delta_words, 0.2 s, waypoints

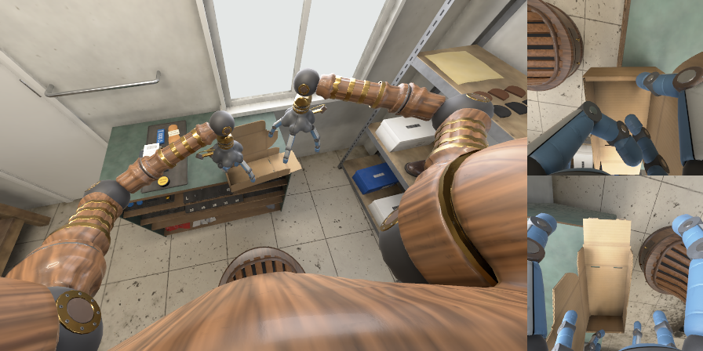R 135 637 541, 0 100 -1, -38 -1 -92, 195, tips 0 -111 179, 109 0 179, 0 110 179, -110 0 179. L -152 721 442, -5 100 -3, -90 -3 43, 148, tips 0 53 179, -25 0 114, 2 -115 176, -39 -4 179. Base. Camera 840, 0 87 50, 100 0 0

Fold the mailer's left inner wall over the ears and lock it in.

R right 2 down 6 tipaway 0t500500500i500500500m500499500r501500500 L right 2 up 6 tipaway 0 close 1t500499500i500500500m499500500r500502500 B500500500
